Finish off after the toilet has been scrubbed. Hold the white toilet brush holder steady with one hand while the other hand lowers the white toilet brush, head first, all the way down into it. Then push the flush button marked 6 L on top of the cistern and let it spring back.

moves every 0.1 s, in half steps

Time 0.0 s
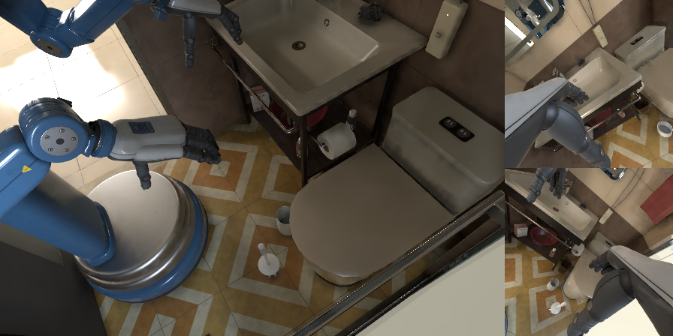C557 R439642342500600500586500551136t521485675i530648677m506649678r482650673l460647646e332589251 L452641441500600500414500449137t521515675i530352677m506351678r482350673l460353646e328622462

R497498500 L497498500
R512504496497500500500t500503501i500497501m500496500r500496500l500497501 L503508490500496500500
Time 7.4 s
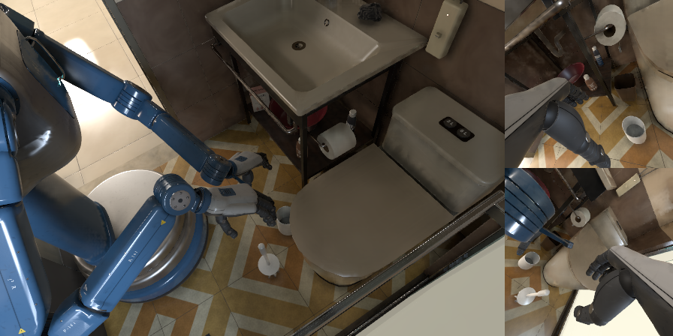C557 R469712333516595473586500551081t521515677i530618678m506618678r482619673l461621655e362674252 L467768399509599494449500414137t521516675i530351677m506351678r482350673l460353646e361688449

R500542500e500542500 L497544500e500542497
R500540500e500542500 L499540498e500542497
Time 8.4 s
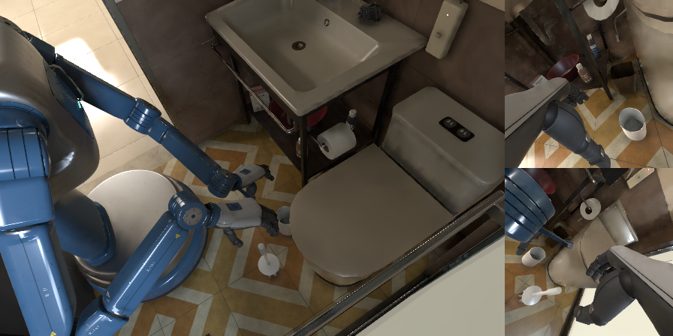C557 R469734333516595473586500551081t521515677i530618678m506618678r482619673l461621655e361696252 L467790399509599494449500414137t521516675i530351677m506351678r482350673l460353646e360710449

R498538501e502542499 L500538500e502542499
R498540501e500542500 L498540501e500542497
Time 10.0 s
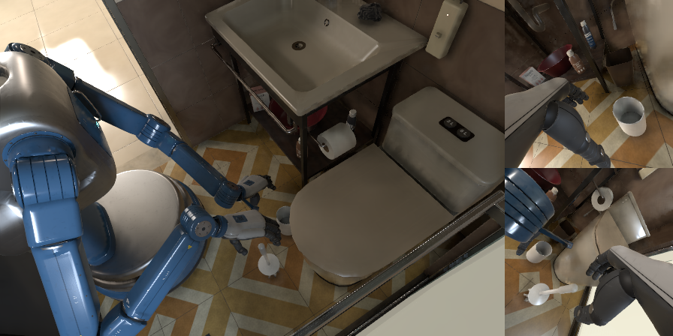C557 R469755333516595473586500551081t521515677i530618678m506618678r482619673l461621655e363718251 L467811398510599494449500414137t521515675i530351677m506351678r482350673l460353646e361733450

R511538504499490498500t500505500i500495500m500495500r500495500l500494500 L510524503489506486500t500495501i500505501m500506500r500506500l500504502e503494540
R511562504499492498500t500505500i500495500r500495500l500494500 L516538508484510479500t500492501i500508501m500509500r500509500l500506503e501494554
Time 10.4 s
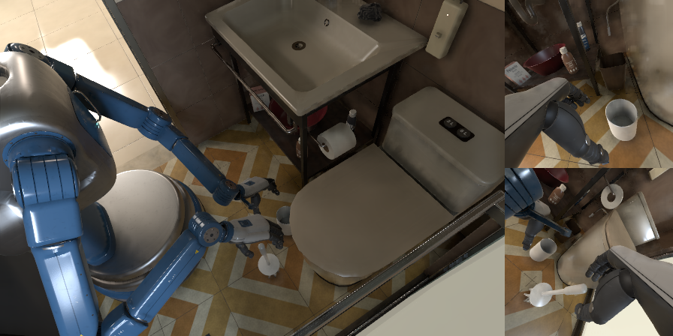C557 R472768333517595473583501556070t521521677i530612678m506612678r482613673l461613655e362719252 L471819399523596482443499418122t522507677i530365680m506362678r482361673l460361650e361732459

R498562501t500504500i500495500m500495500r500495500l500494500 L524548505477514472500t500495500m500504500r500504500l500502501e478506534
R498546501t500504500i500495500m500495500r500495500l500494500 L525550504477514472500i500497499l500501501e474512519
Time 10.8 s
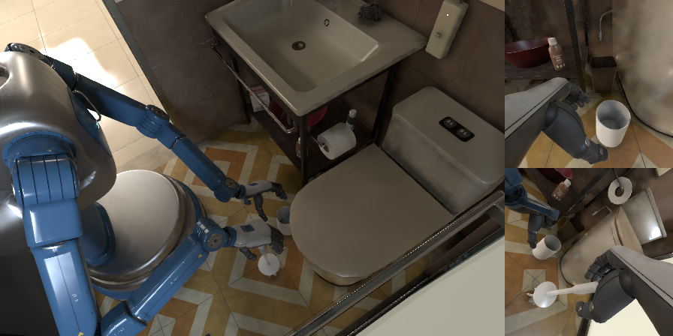C557 R471778333518595473583500556058t521526677i530605678m506605678r482606673l461605655e358720254 L478830398537586466435498424118t522503677i530364678m506364678r482364673l460362651e357733463

R498504501t500504500i500495500m500495500r500495500l500494500 L538552487478512471500e495508466
Rt500504500i500496500m500495500r500495500l500494500 L538548481482510476500
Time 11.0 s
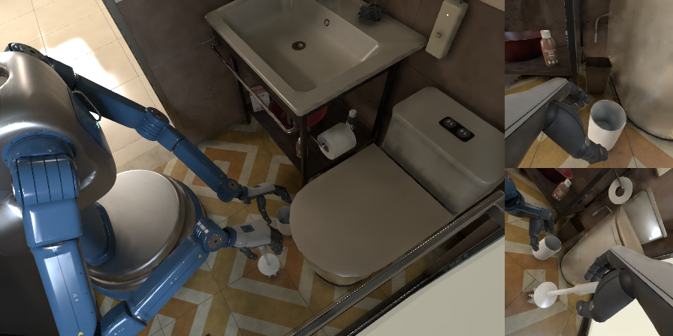C557 R472778333518595474583500556053t522528677i530602678m506602678r482603673l461601655e358721254 L483835396542580457431498428117t522502677i530365678m506364678r482364673l460363651e357734461

Rt500504500i500496500m500495500r500495500l500495500 L535542476486508481500
Rt500504500i500496500m500495500r500495500l500495500 L529530476490504487500
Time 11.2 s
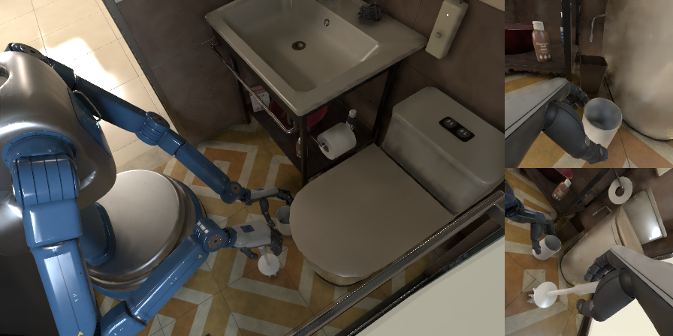C557 R472778333518595474583500556047t522530677i530599678m506599678r483599673l461598655e358721254 L486839393545575452428498430117t522502677i530365678m506364678r482364673l460363651e358734454

Rt500505500i500496500m500495500r500495500l500495500 L522518479
Rt500505500i500496500m500495500r500495500l500495500 L512506486500498497500
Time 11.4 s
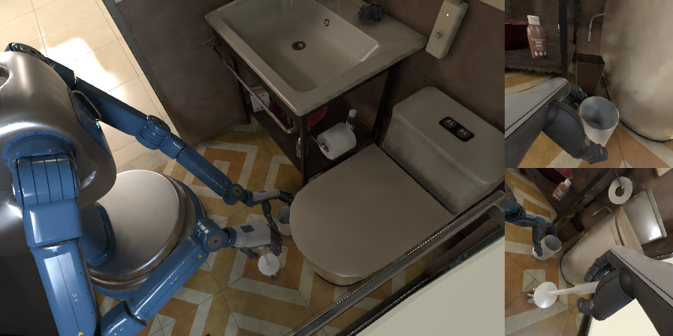C557 R472778333518595474583500556041t522533677i530597678m506595678r483596673l461594655e358721254 L488841391546574451428498430117t522502677i530365678m506364678r482364673l460363651e360733448

Rt500505500i500496500m500495500r500495500l500495500
Rt500505500i500496500m500495500r500495500l500495500
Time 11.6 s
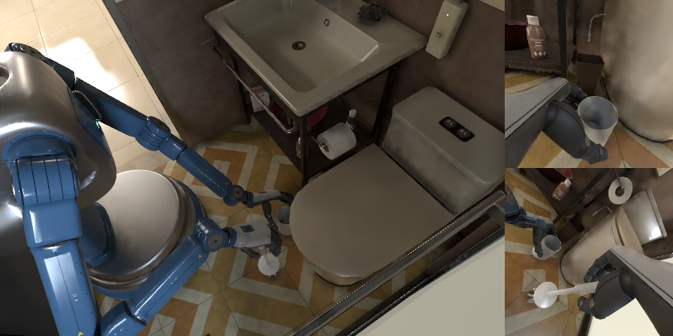C557 R472778333518595474583500556036t522536677i529594678m506592678r483593673l460591655e358721254 L488841391546574452429499430117t522502677i530365678m506364678r482364673l460363651e361733446

Rt500505500i500496500m500495500r500495500l500495500
Rt499505500i500496500m500495500r500495500l501495500
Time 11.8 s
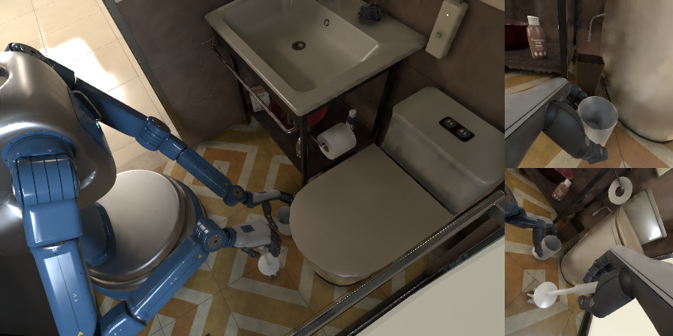C557 R472778333518595474583500556030t522539677i529592678m506589678r483590673l460588655e358721254 L488841391546574452429499430117t522502677i530365678m506364678r482364673l460363651e361733446

Rt499505500i500495500m500495500r500495500l501495500
Rt500505500i500495500m500495500r500495500l500495500
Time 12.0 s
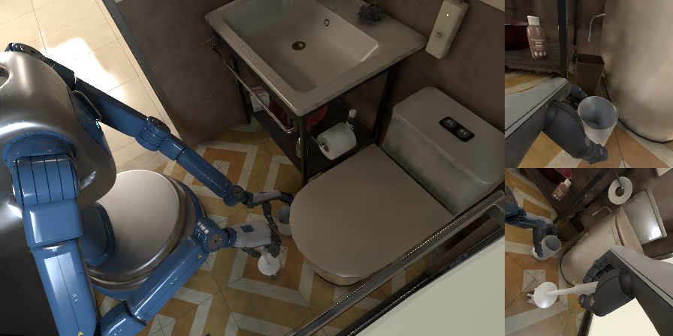C557 R472778333518595474583500556023t521543677i529588678m506586678r483586673l461584655e358721254 L488841391546574452429499430117t522502677i530365678m506364678r482364673l460363651e361733446

Rt500505500i500495500m500495500r500495500l500496500
Rt500505500i500495500m500495500r500495500l500496500
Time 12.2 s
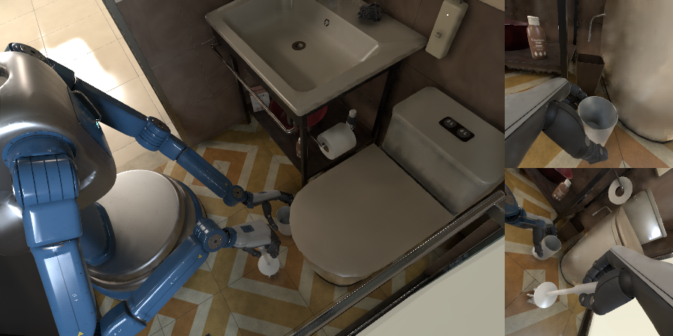C557 R472778333518595474583500556019t521545677i530587678m506582678r483583673l461582655e358721254 L488841391546574452429499430117t522502677i530365678m506364678r482364673l460363651e361733446

Rt500501500i501500500m500495500r500495500l500496500
Ri500501500m500495500r500495500l500496500
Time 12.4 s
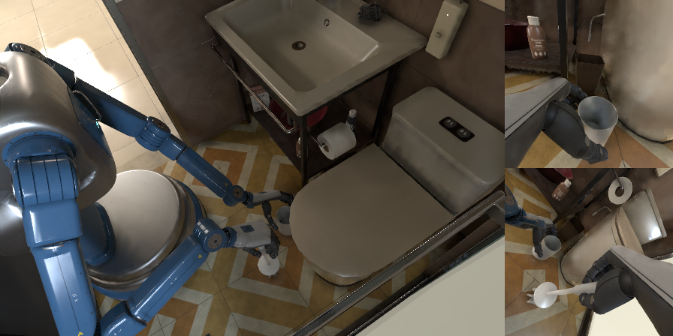C557 R472778333518595474583500556017t521545677i530587679m506579678r483580673l461579655e358721254 L488841391546574452429499430117t522502677i530365678m506364678r482364673l460363651e361733446

Rm500495500r500495500
Rm500495500r500495500
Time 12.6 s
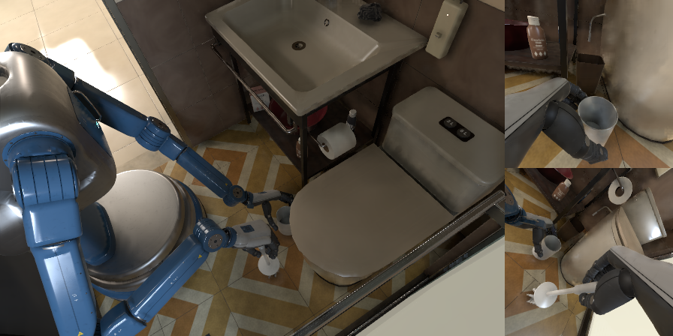C557 R472778333518595474583500556016t521545677i530588679m506576678r483577673l461577655e358721254 L488841391546574452429499430117t522502677i530365678m506364678r482364673l460363651e361733446

Rt501511497i500494498m500499499r500499500l500502500
Rt502520495i500489497m500498498
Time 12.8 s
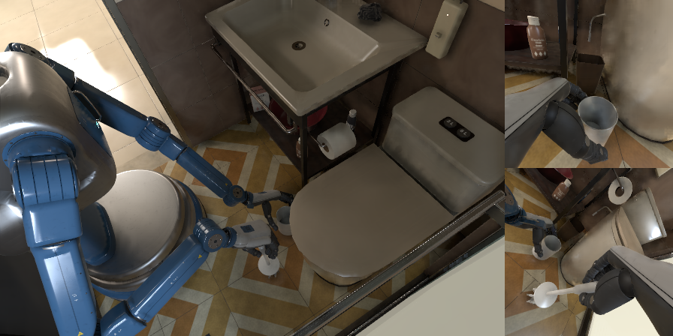C557 R472778333518595474583500556013t521547676i530587678m506575678r483576673l461578655e358721254 L488841391546574452429499430117t522502677i530365678m506364678r482364673l460363651e361733446

Rt502519495
R500498500i499488497m500497498
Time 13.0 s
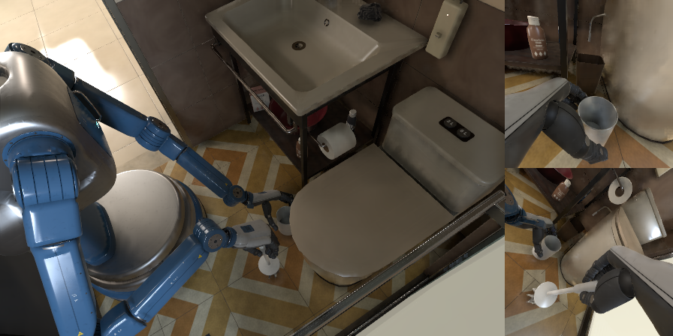C557 R472778333518595474583500556011t522549676i530588679m506575677r483576673l461579655e358721254 L488841391546574452429499430117t522502677i530365678m506364678r482364673l460363651e361733446

Rt501516495i499486496m500497498r500499500l500499500 L503498500
R500498500
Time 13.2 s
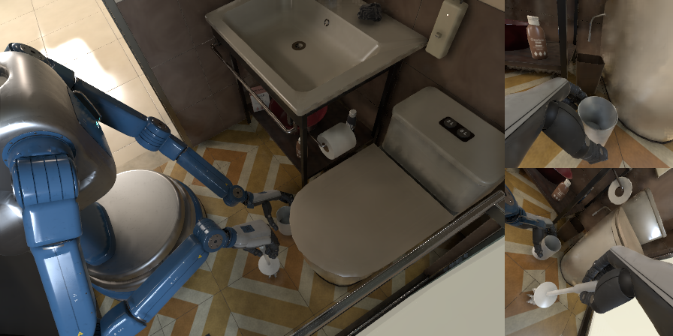C557 R472778333518595474583500556011t521549676i530588679m506574676r483576673l461579655e358721254 L489841391546574452429499430117t522502677i530365678m506364678r482364673l460363651e361733446

Rm500498499
hold
hold
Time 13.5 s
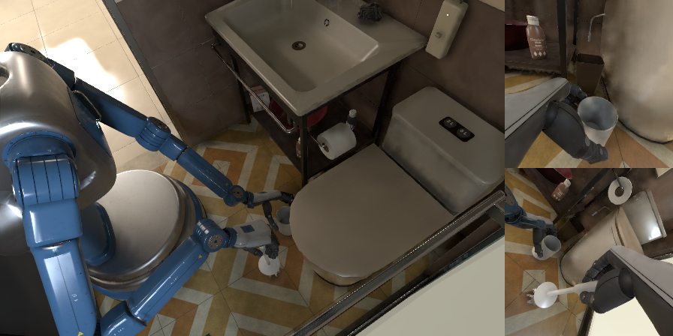C557 R472778333518595474583500556011t521549676i530588679m506574676r483576673l461578655e358721254 L489841391546574452429499430117t522502677i530365678m506364678r482364673l460363651e361733446

R499478498500494500500 Lt500496500i500503500m500504500r500504500l500499500
R499454498498490501500 Lt500495500i500505500m500505500r500505500l501500500
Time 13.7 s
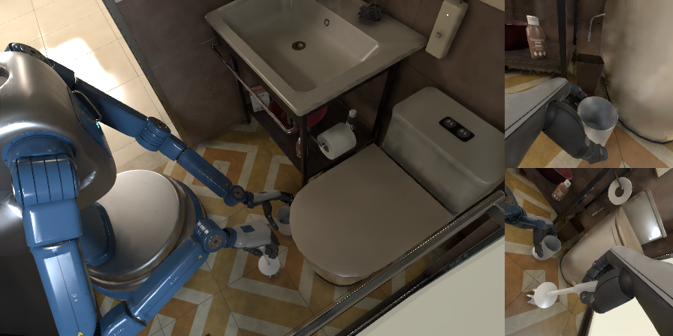C557 R472777333518595474582500557011t521549676i530588679m506574676r483575673l461578655e358720253 L489841391546574452429499430115t522501677i530366678m506365678r482365673l460362651e361733446

R501428504499486498500t502517494i499485495 Lt500495500m500505500r500505500l501502501
R503414510500482500500t503516495 Lt500495500i500505500m500505500r500505500l500504502
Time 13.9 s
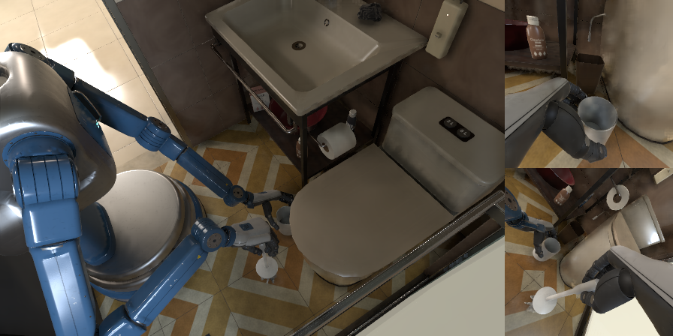C557 R472770334520595475579500561010t520550676i531588679m506574676r483575673l461578655e361716249 L489841391546574452429499430107t522498677i530370678m506369678r482369673l461364651e361733446

R506404521500478500500t504519494i498483494m500497499 Lt500495500i500505500m500505500r500505500l500505502
R511402532498474501500t504521493i498482494 Lt500495500i500505500m500505500r500505500
